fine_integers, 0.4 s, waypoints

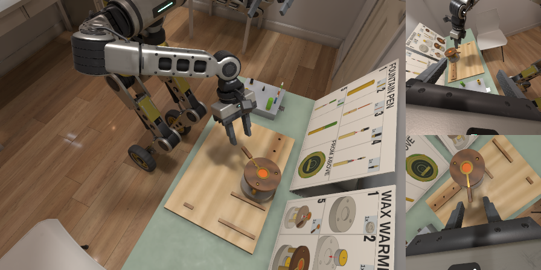R 570 -230 165, 42 -12 -90, -33 -94 -2, 42. L 429 122 322, 8 -91 -41, -89 12 -43, 110. Camera 715 -628 747, -33 48 -82, 81 58 2
56998,-22955,16473,29719,-5101,6830,4196,42904,12209,32154,12465,-19042,12943,11000

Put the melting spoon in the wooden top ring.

52600,-22869,19575,29906,-3672,8007,4196,42912,12204,32145,12476,-19045,12939,11000
